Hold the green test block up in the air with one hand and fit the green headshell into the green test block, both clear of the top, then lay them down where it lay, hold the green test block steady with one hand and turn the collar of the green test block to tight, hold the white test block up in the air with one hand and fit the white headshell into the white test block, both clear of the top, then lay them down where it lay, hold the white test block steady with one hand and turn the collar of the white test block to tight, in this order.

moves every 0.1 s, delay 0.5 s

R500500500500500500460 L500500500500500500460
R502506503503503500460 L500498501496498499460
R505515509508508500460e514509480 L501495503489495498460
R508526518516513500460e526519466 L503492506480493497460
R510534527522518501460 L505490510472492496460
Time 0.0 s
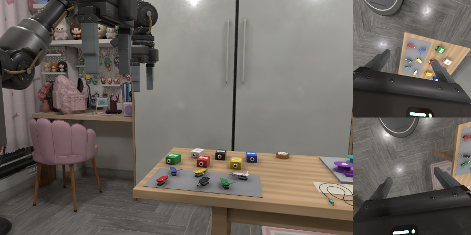C508 R470499370500600500523500597110e419425325 L473512467500600500523500597110e417427495

R512538534527521503460 L508490512467492494465
R512537538529522504467 L512492514465494493500
R511534540530522505500 L516497514465497492500
R509531540530523507500e533570465 L519503513466500490500e494574530
R508529538531524508500 L525511508468502488500e501567520
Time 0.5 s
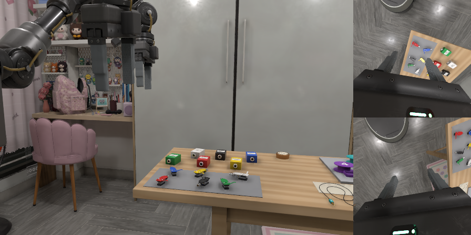C508 R473507375501599515536486592072e425429318 L474509469504598480517519597068e413433503

R507528536531525510500 L532518504470504487500e509557512
R505526533530525512500 L538526495475506486500e520548505
R504526529530526513500 L543535487481507485500
R503525524528526514500 L546540478487507486500
R502525517524524514500 L547542472493507487500
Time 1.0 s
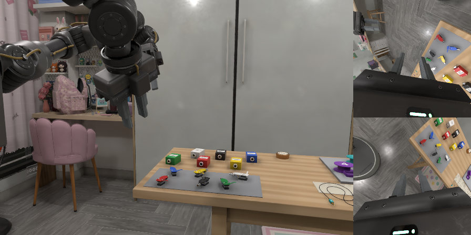C508 R478523392506584555565455561032e444457298 L480507475517572432516566574040e404468525

R500521511518520512500 L545542466500507487500
R498517507513515509500 L542543462505508486500
R499509503508510505500 L538544463511509486500
R498504501 L536546463516510486500
L533547468522511485500
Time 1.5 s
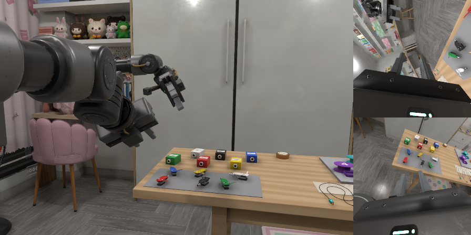C508 R481538409527548584591458495032e451495289 L502524470519532407543582537040e417494526

L530549475526513484500
L524546487530516484500
L519541498533517485500
L515534509534518487500
L512528518534519488500
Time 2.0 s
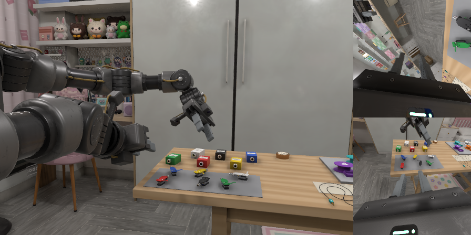C508 R480544412538538584591471471032e449514289 L522546451513542410567563539040e446508510

R500500500 L509520524532520490500
L506513527529518493500e514480477
L503507525524515496500e511481482
L501503520518511498500e507485486
L500502513511506499500
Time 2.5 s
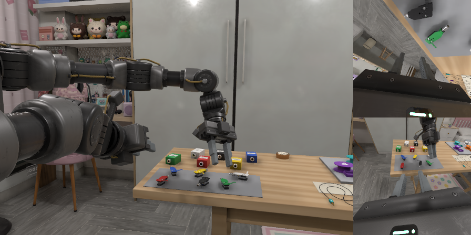C508 R480544412538538584591471472032e449514289 L533567448506580440591521537040e466501490

hold
hold
hold
hold
hold
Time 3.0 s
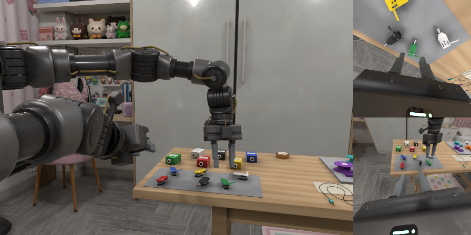C508 R480544411538538584591471472032e449515289 L536571460503597476599500515040e473492479

L500502499
L500512497500501500500
L500523494
L500525493500501501500
L500521495
L501514496
L500509498
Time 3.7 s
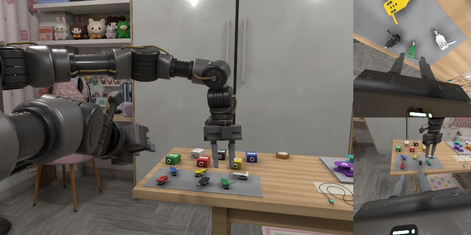C508 R480544411538538584591471472032e449514289 L536572460504597478599500514040e473491478

L500504499
hold
hold
L500500499500500499460
hold
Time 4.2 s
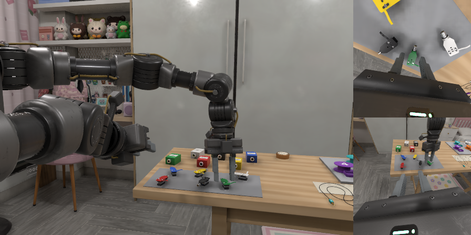C508 R480544411538538584591471472032e449514289 L536582458502597478599501513040e475497475

hold
hold
hold
hold
L500492500
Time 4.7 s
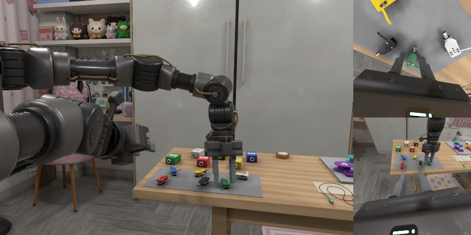C508 R480544412538538584591471472032e449514289 L536583458502597478599501513040e475498475

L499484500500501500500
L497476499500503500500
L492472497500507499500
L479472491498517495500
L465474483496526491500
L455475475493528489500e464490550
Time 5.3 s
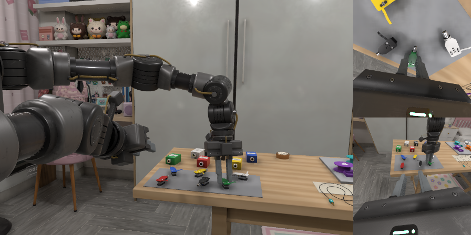C508 R480544412538538584591471472032e449514289 L536583458503597478599500513019e474498476

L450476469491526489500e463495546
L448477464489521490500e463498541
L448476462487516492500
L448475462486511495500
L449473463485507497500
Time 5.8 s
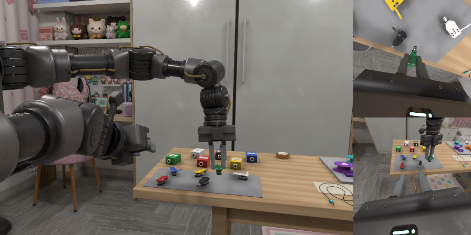C508 R481544411538537584591471472032e449514289 L531571455504597476600495496020e467490488

L454474466485502501500
L462477470486499505500
L472481476488497507500
L481486483491497506500
L490492491495498504500
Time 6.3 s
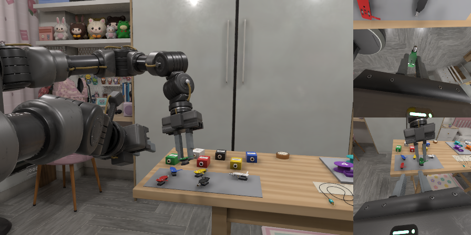C508 R480544411538538584591471472032e449515289 L503558437509589456589472463019e450489508

L496497496498499502500
hold
hold
hold
hold
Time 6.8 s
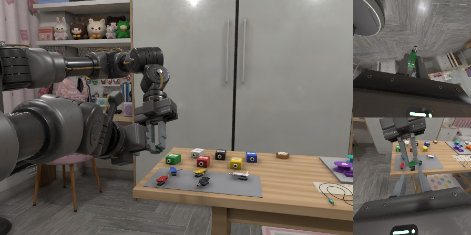C508 R480544411538538584591471472032e449514289 L485547424506578438591470470019e441491514

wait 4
R503503508501500501500
R505506515
R506507517
R505506513
R504504509
R502503506
